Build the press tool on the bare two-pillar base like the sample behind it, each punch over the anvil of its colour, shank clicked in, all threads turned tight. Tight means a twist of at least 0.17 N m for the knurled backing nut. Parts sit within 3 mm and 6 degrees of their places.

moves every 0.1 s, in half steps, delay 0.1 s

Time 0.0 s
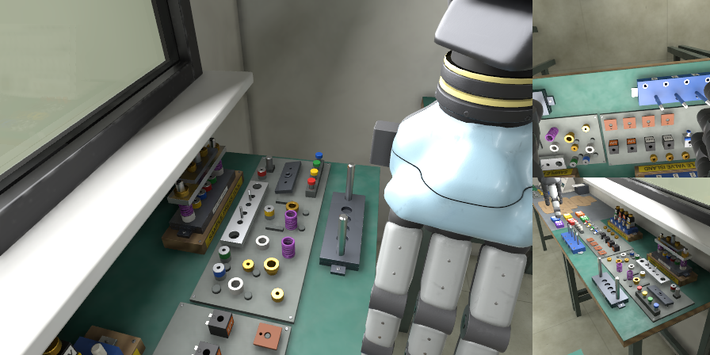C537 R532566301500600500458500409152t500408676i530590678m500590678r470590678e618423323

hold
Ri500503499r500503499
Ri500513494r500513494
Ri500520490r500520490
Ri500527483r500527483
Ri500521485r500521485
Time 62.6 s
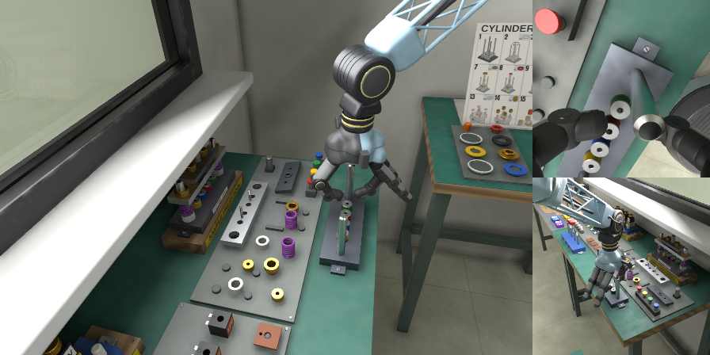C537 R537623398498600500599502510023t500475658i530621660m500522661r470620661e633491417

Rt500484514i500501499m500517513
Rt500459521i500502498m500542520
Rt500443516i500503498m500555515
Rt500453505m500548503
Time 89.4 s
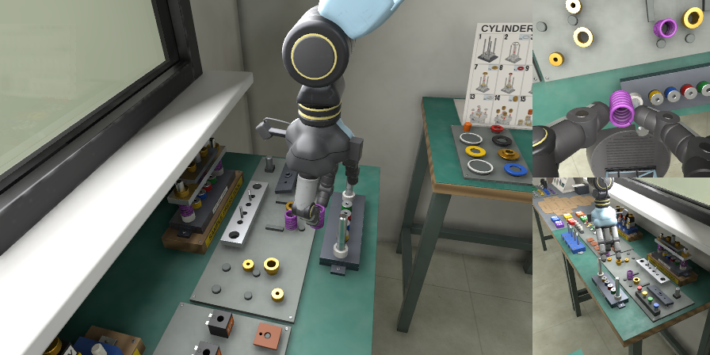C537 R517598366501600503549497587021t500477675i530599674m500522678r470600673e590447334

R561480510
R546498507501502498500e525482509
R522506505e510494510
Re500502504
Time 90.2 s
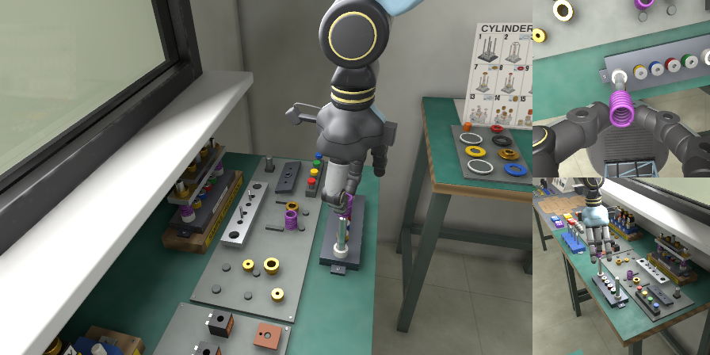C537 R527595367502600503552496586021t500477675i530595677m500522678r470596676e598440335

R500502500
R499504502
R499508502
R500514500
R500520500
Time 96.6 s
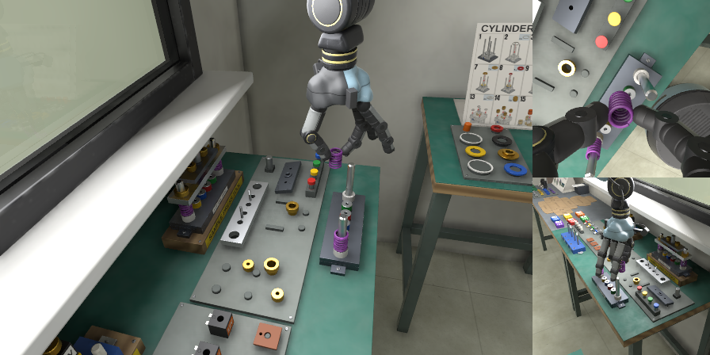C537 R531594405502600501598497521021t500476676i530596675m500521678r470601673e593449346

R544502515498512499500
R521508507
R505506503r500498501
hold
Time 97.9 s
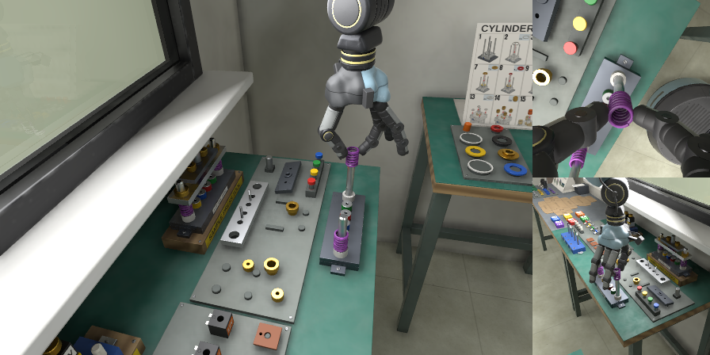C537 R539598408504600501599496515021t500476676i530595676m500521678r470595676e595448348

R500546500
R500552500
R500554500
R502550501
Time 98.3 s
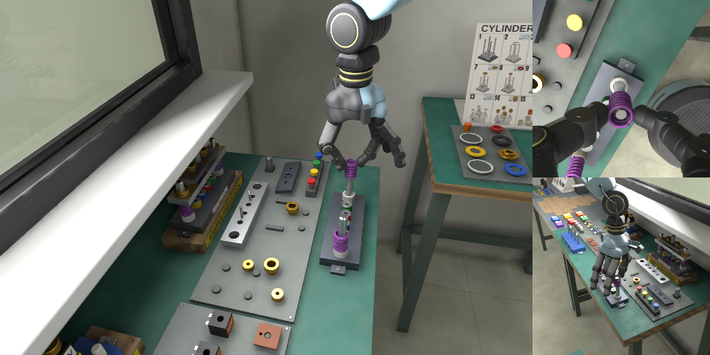C537 R539606408504600501599496515021t500476676i530595676m500521678r470595676e591452350

R500542500
R500532500
R498522499
R500514500
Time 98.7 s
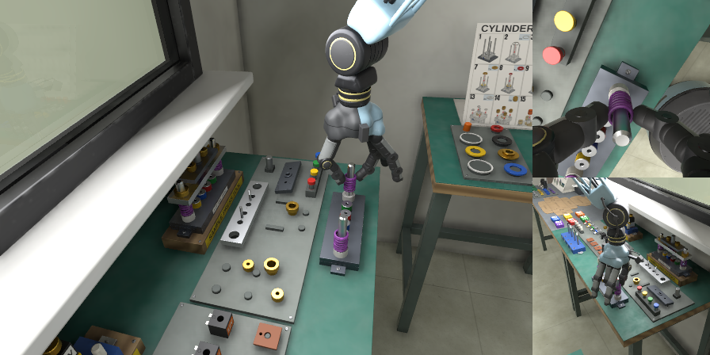C537 R539615408504600501599496515021t500476676i530595676m500521678r470595676e588458353

R501508498
hold
hold
hold
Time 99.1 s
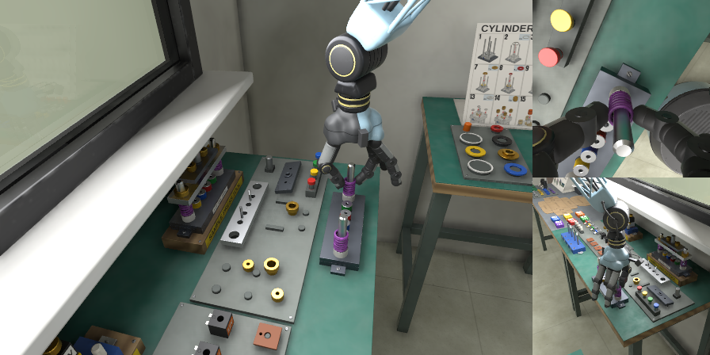C537 R539617408504600501599496515021t500476676i530595676m500521678r470595676e587459353

Rt500504499m500494498
R500496500t500500501m500499500
R500492500t500499500m500501500
R501488498t500500499m500499500
R501484482500508500500t500500499m500500499
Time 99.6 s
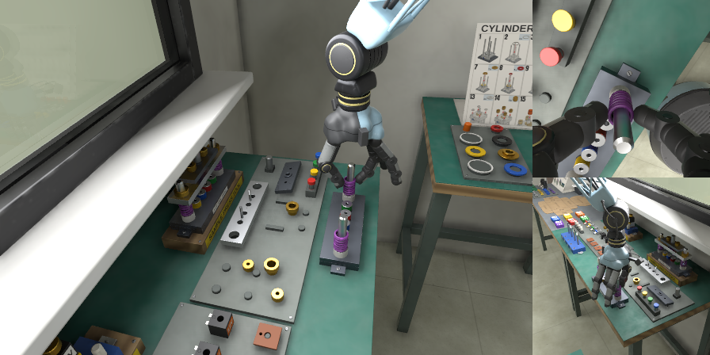C537 R539616408503600501599496515025t500475676i530595676m500522678r470595676e587459353

R497480464500516500500
R480482453500522500500t500496500m500504500
R460486453500526500500t500492500i500512494m500508500r500512494e486500463
R434498462500526500500t500489500i500519489m500511500r500519489e473520467
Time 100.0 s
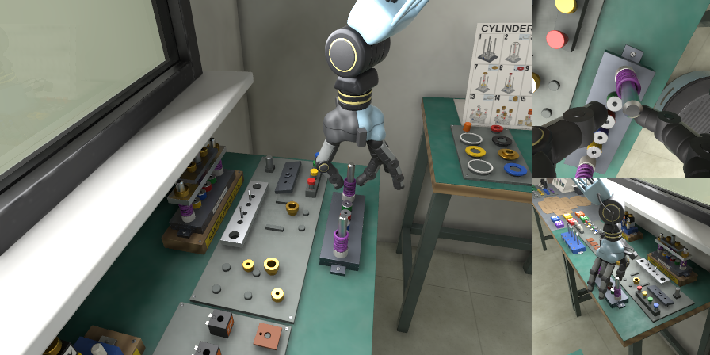C537 R537613401503600501600497503028t500473676i530595676m500524678r470595676e587456348

R413504471500526500500t500490500i500523486m500511500r500519488
R394512481500524500500i500516489r500516489
R382518491499522502500i500511492r500511492
R376524503499518502500r500508494
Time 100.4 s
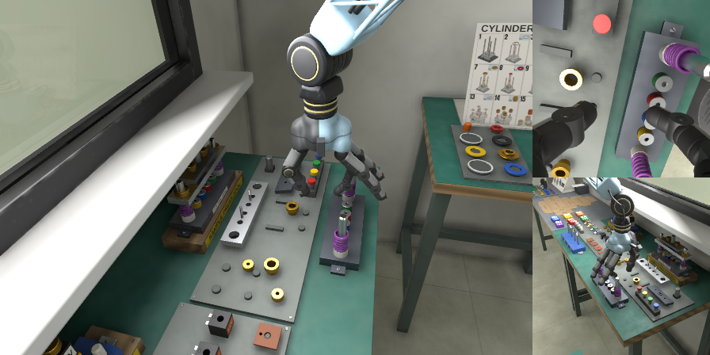C537 R518614396504600500599496485050t500463676i530619662m500536678r470618662e580462341

R376526510499516502500i500504496r500505496
R381528517501512503500i500503497
R391528520501510503500
R409526521501506503500
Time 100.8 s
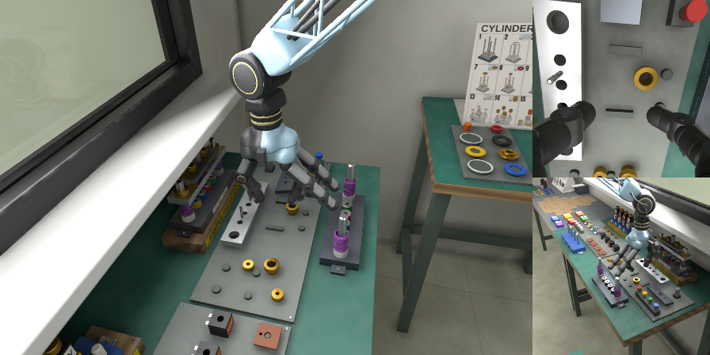C537 R494619398504600499597496475051t500462676i530624658m500536678r470625657e569481341

R429524518501504503500
R460518515
R486510508
hold
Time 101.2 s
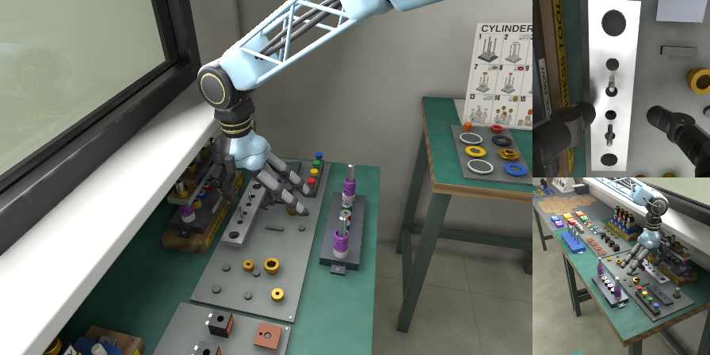C537 R482624401504600499596496473052t500462676i530624657m500536678r470625657e563498344

R500500500
hold
hold
hold
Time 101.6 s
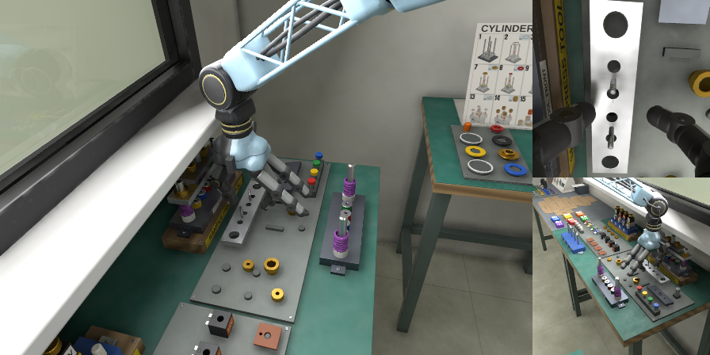C537 R482624401503600499596497473052t500462676i530624657m500536678r470625657e563498344

R499504502
R496512503
R492518502500502500500
R490518501
R492516502
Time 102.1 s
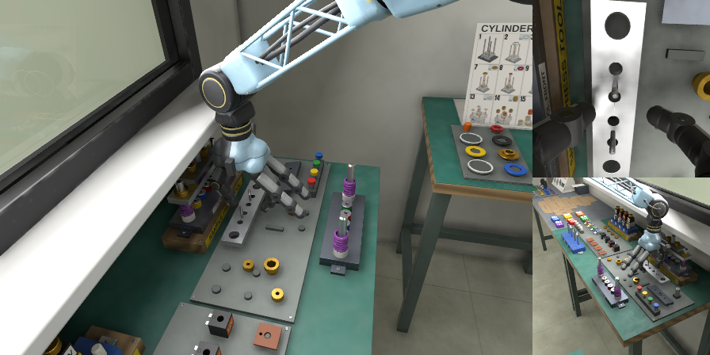C537 R481626401503600499596497472052t500462676i530624657m500536678r470625657e563501345

R496514503t500502500m500499500
R497508501t500501500m500496500
R498504499t500499500
R500502500t500499500m500496500
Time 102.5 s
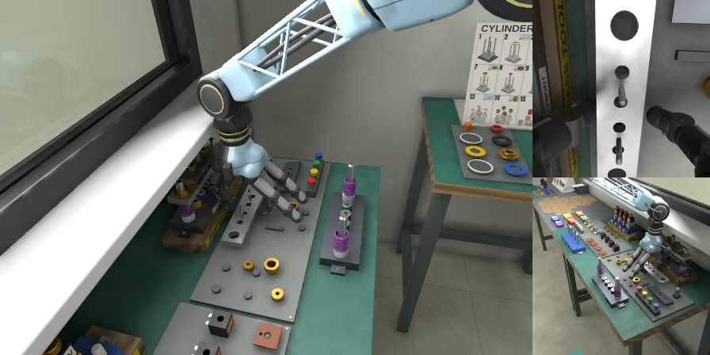C537 R480629402503600499596497472050t500462676i530624657m500535678r470625657e562504345

Rm500496500
Rt500502500m500497500
Rt500510498i500496504m500487497r500497502
Rt500519495i500493506m500474491r500494505
Rt500524492i500493506m500466486r500493506
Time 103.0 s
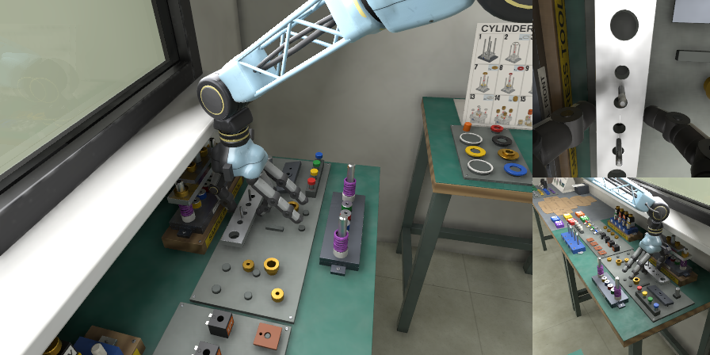C537 R480629402502600499596497472044t500463676i530624657m500531678r470623658e562504345

Rt500523493i500492506r500492506
Rt500524492i500492506m500465486r500492506
Rt500524493i500492506r500492506
Ri500492505r500492505
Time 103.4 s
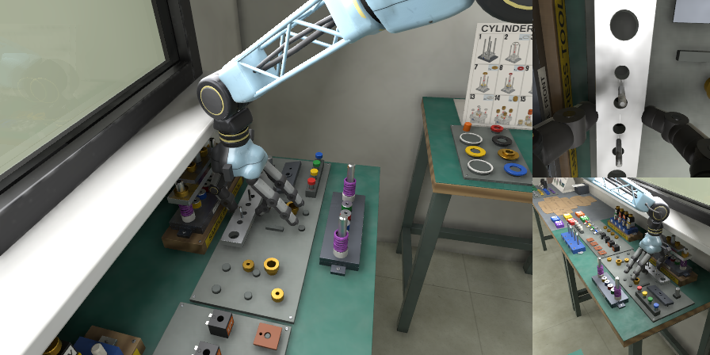C537 R480629402503600499596497472041t500465675i530614665m500530677r470614666e562504345

Ri500492505r500492505
R500498500i500492505r500494504
R503496499i500492505r500493504
R505492498i500492505r500495502
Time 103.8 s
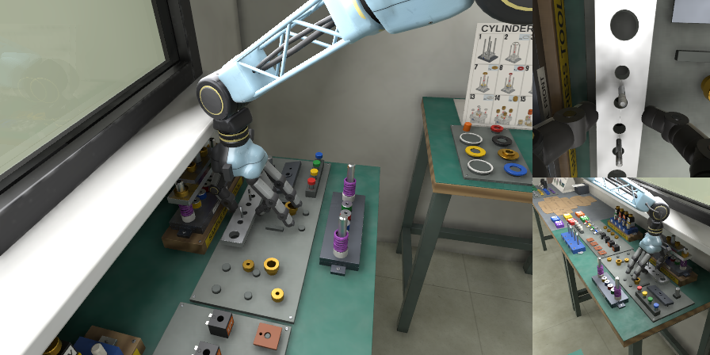C537 R480629402503600499596497472041t500465675i530610669m500530677r470605672e562504345

R508486498
R508482498i500493504r500497501
R511478497r500495502
R522474494
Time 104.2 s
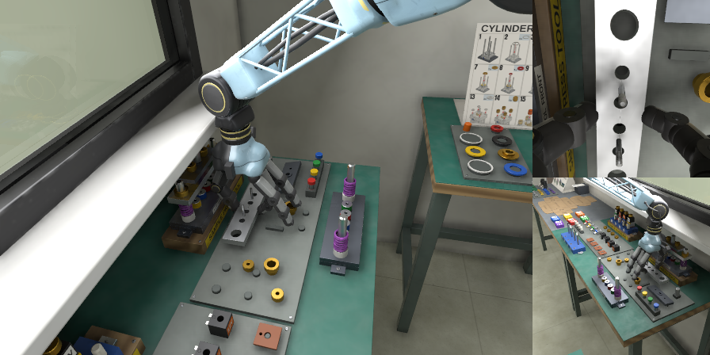C537 R481627401503600499596497472041t500465675i530603673m500530677r470599674e563501345

R534462491i500498501
R548452487
R563444484
R573442483
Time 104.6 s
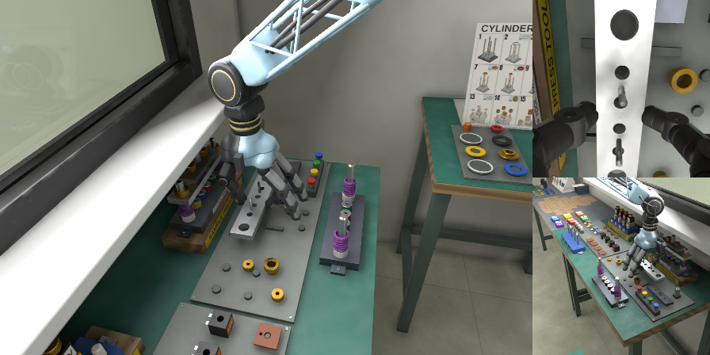C537 R487621399502600499596498472041t500465675i530599675m500530677r470595676e565490342

R581438480i500498501e544398483
R587438479
R590440476
R590446476
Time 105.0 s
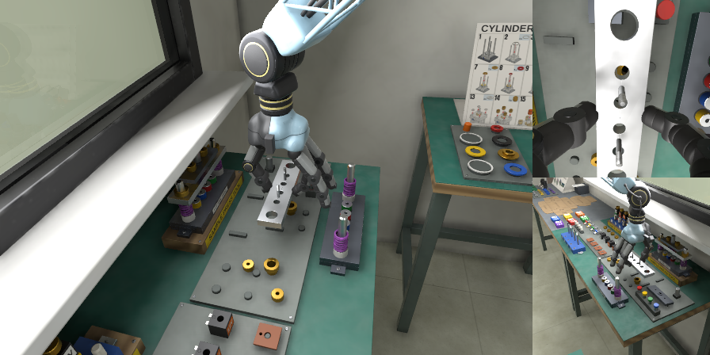C537 R503609396502600500596498472041t500465675i530598675m500530677r470595676e574470338

R590454476
R587464479
R581476480
R569488483
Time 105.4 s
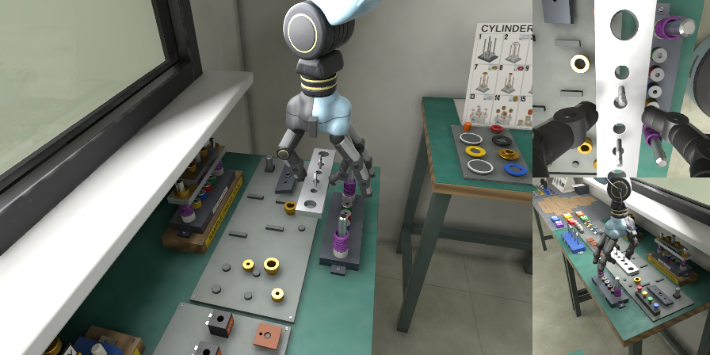C537 R521600391502600500596498472041t500465675i530598676m500530677r470595676e584453334

R558500486
R540506490
R519508494
R504504497
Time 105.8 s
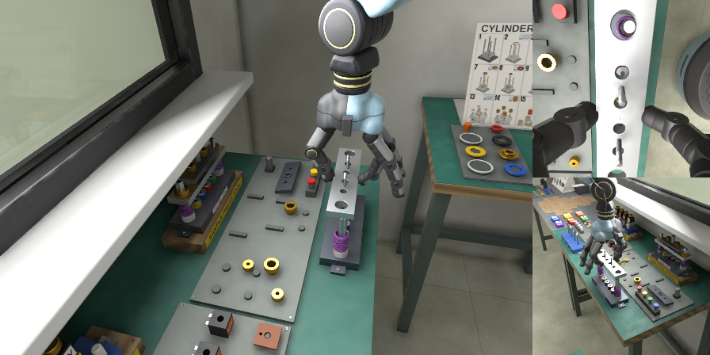C537 R533600388502600499596498472041t500465675i530598676m500530677r470595676e589447332

R500502500
hold
hold
R500500500
R500502500
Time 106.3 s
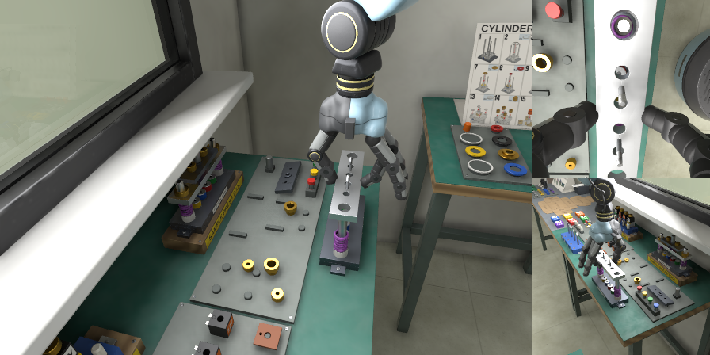C537 R533601387502600499596497472041t500465675i530598676m500530677r470595676e589447332

R500506500
R502510501
R502518501
R502526501
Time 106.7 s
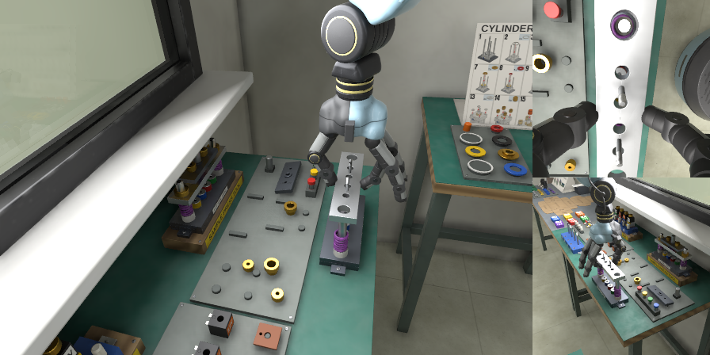C537 R533602387502600499596497472041t500465675i530598676m500530677r470595676e588448333

R500532500
R500534500
R500530500
R500526500
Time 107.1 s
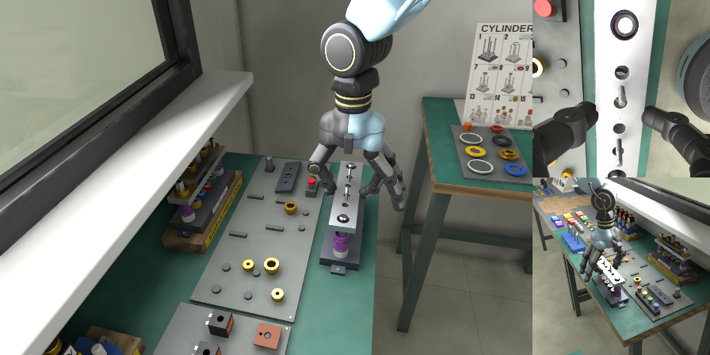C537 R533609388503600499596497472041t500465675i530598676m500530677r470595676e585452334

R500516500
R500510500e498506508
Re499504506
R500502500
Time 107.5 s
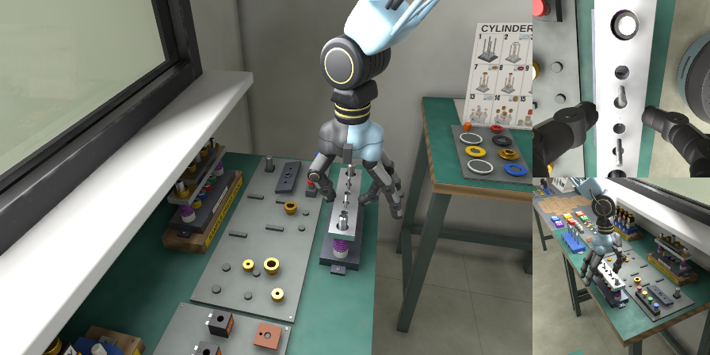C537 R534613388503600499596497472041t500465675i530598676m500530677r470595676e584455336

hold
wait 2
R500500500t500515496i500501499m500470490r500501500
Rt500502504i500508495m500490501r500509496
Rt500473508i500516491m500520507r500519489
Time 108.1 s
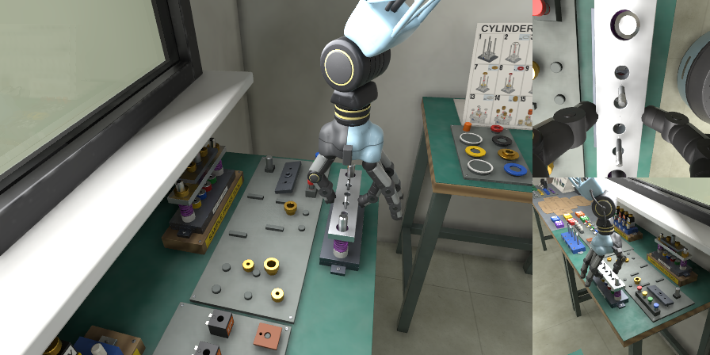C537 R533613388502600499596497472042t500465676i530598675m500530677r470596676e584455336

Rt500453503i500516490m500550503r500520488
Rt500449497i500515489m500554499r500518488
Rt500464493m500539494r500513490
Rt500483495i500508493m500519495
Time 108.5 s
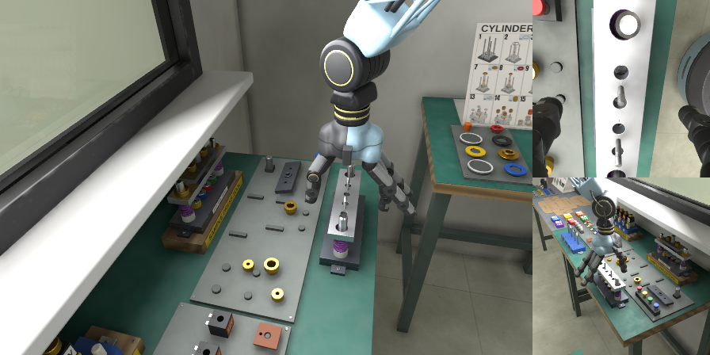C537 R533614388503600499596497472136t500419680i530614666m500578682r470620661e584455336

Rt500492497
Rt500495498i500506495m500503499
R498498499500498500500t500501499i500509492m500497500
R494494499500494500500t500506499m500493499
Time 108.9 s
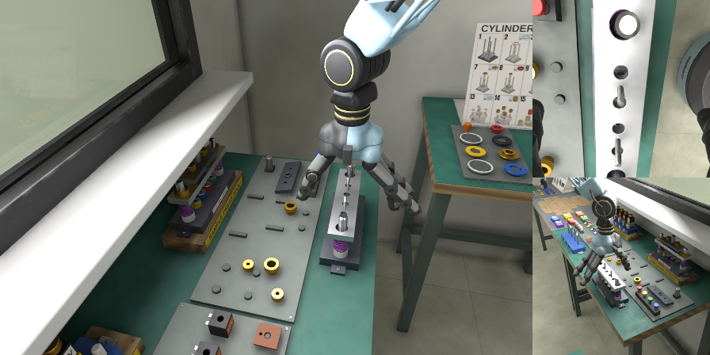C537 R533614388502600499596497472152t500408676i530617664m500590678r470625657e584455336

R488490498500488500500t500509499m500491499
R480486498500482500500t500510499m500491499
R475484496500476500500t500510500m500491500
R469482494500472500500t500508500m500490500
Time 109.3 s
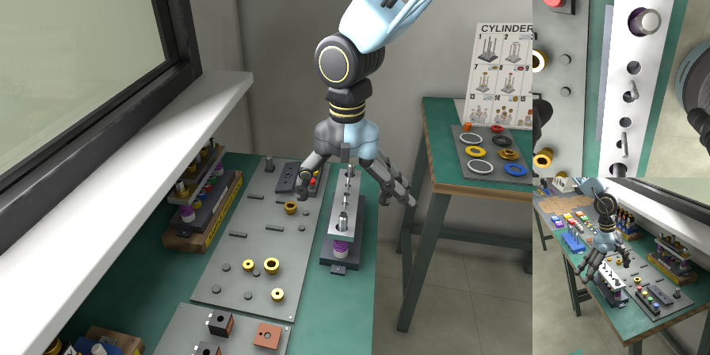C537 R530611387503600500598497481136t500419676i530619662m500578678r470625657e584455336

R465482493500468500500t500507500m500489500
R462482491500466500500t500506500m500489500
R460484490500464500500t500506499m500489500
R457486488499464502500t500507499m500489500
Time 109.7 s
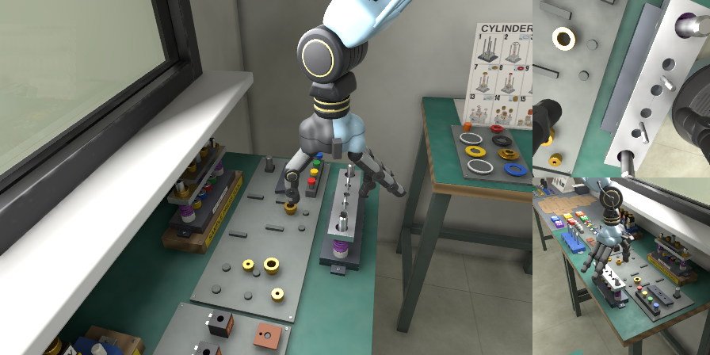C537 R523608386503600500600497504114t500428676i530619662m500565678r470625657e584455336

R454488484501462503500t500508500m500489500
R453492481501460503500t500508500m500489500e497508510
R452494479499460502500t500509500m500489498
R452500479499462502500t500509500m500488493
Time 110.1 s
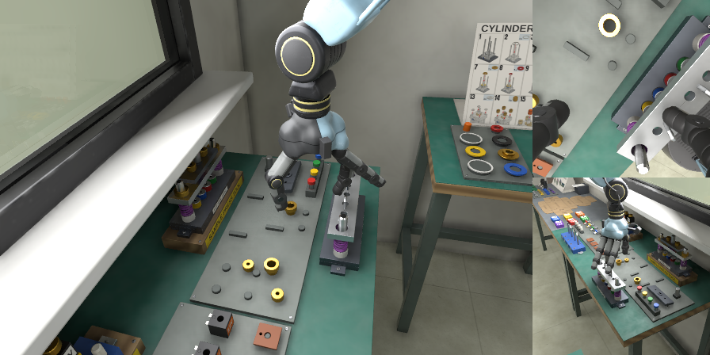C537 R514606382502600501595498531092t500436676i530619662m500551678r470625657e583456336

R452504476499462502500t500509500m500489488
R452508471499462502500t500509500m500490485
R456512472499464502500t500509499m500491489
R460516469499468502500t500510495m500490495
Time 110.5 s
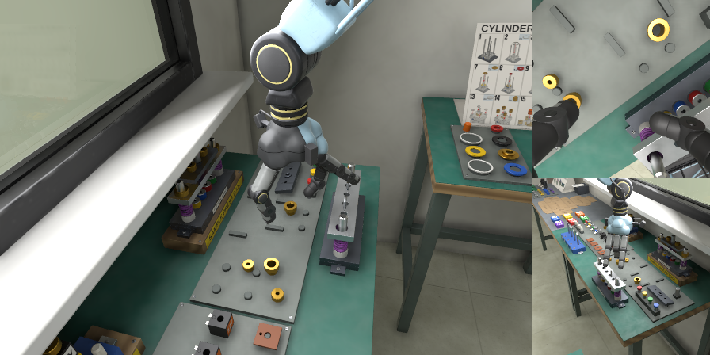C537 R504607378501600501584499555066t500446676i530619662m500536663r470625657e580460337

R463520468499470502500t500511490m500496499
R466526466499472502500t500511486m500496500
R472530469499476502500t500510486m500496499
R478532470499480502500t500509491m500497500
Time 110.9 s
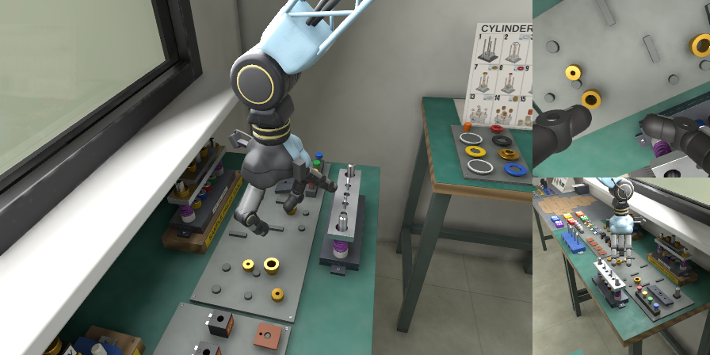C537 R497611371500600500570499571045t500461664i530619662m500529660r470625657e577465337

R484534471499484502500t500508496m500498500
R488538471499486502500t500506500
R494538474500490500500t500496504i500504496m500496498r500499501
R497538476500494500500t500502501i500503497m500499500r500500499
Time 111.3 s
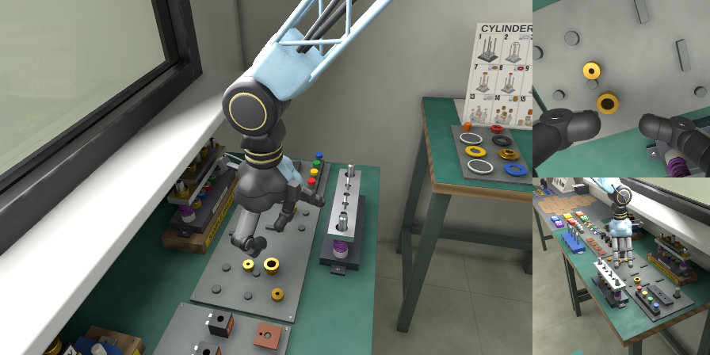C537 R494618365500600500562500579033t500470658i530619662m500526660r470625657e574470337

R499532481499496502500m500501500
R502528483499496502500i500503497r500502498
R501520489i500503497r500505496
R499514493i500503497
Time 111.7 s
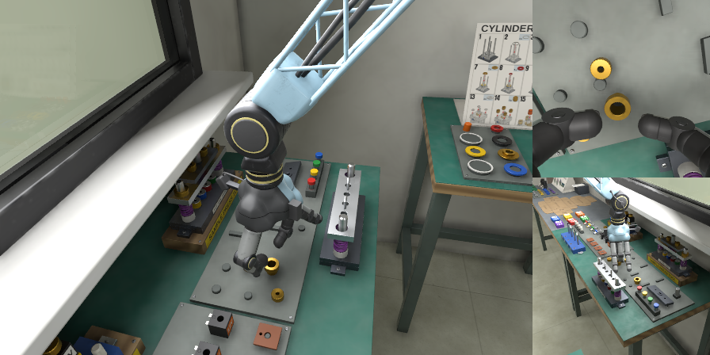C537 R494625362500600500559501581032t500471658i530617664m500526660r470621660e571473336

Rr500502498
R502502501i500506495
Ri500506495
hold
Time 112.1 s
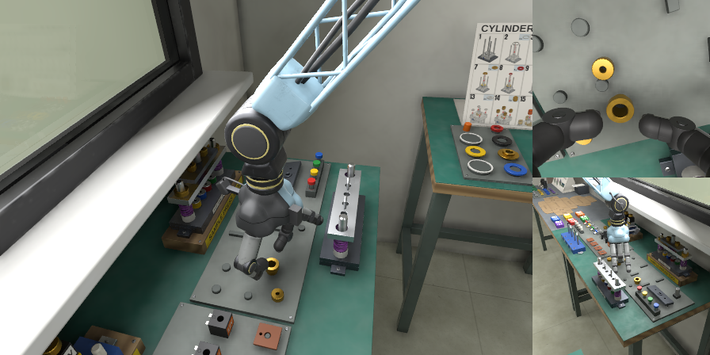C537 R494626361499600500559501581032t500471658i530617664m500526660r470625657e570474335

Ri500505496
R500500500i500505496
R500506500i500505496
R497510501i500504496
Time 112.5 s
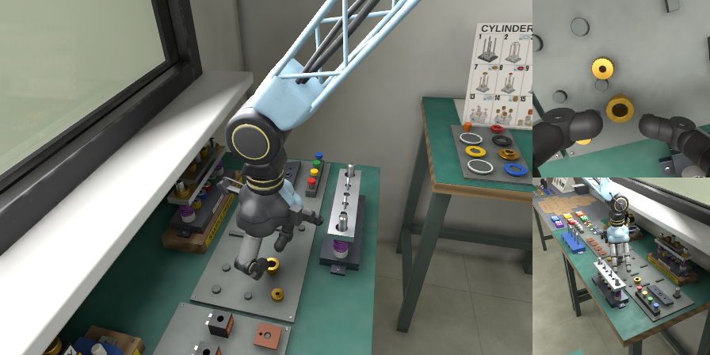C537 R494626361499600500559501581032t500471658i530621660m500526660r470625657e571474335

R497516501
R500516500i500503497
R503514499i500503497
R500508500t500502499m500499500
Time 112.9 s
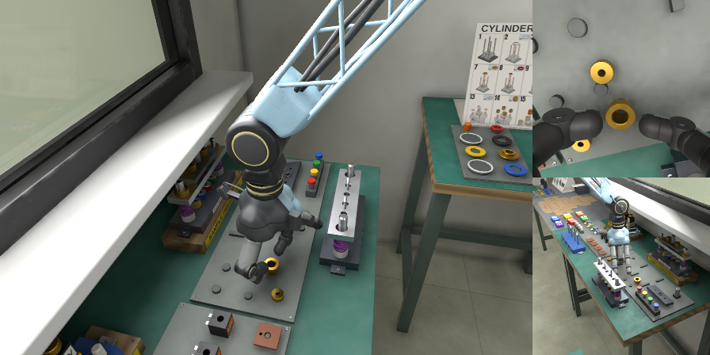C537 R493629361500600500559501581032t500471658i530621660m500526660r470625657e570476336

R500504500t500505499m500495500
R500504500t500505500
R500502500m500495500
Rt500503500m500495500
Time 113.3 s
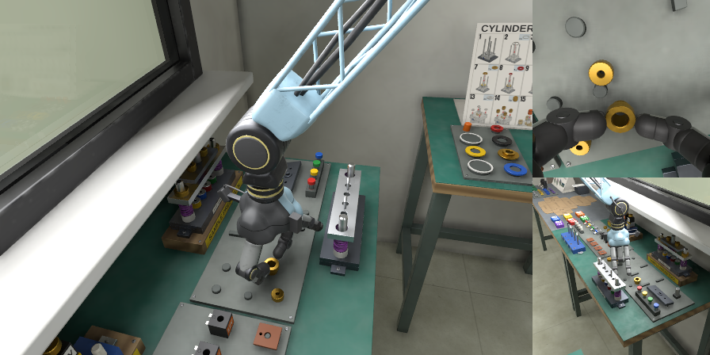C537 R493631361499600500559501581024t500475658i530620661m500522660r470625657e569477336

Rt500503500m500495500
Rt500500499m500498499r500499500
Rt500503497i500501499m500493496r500495504
R500496500t500506495i500497502m500488493r500493506
R500488500t500508496i500494505r500492506
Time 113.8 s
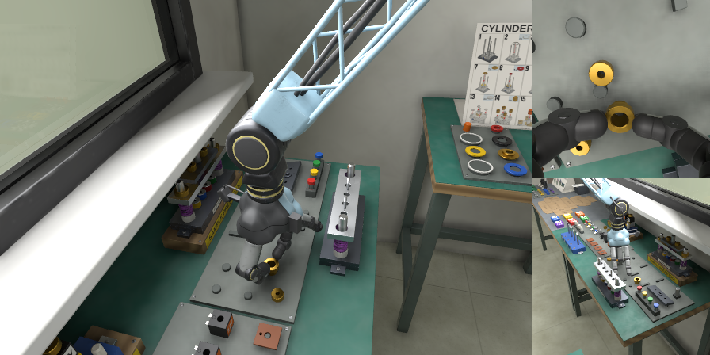C537 R493631361499600500559501581022t500475658i530620661m500520660r470623658e569477336

R506476501500492500500t500509496i500494505m500487494r500492506
R514464503500478500500i500496503r500492506
R527452505500462500500i500496503m500486494r500492505e531456526
R536444508500448500500t500509496r500492505
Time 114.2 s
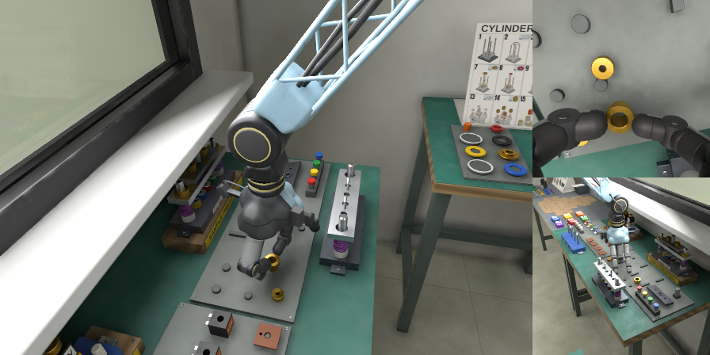C537 R494627361499600500554501584021t500475658i530612668m500520660r470613666e571474336

R546438511498436499500r500492505
R551434512498428499500i500498501r500492505
R555432512498422499500r500492504
R560434512500418500500r500493504
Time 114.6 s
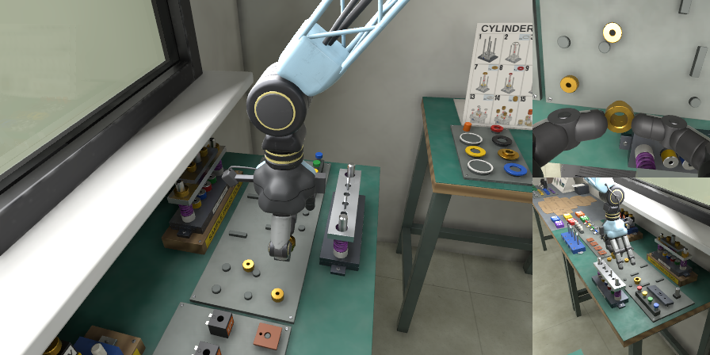C537 R503615363499600499514501599021t500475658i530608670m500520660r470603672e581462343

R561440513501416498500i500497502r500494503
R560448512499418497500
R558460511499422497500e558462545
R558472511499430497500
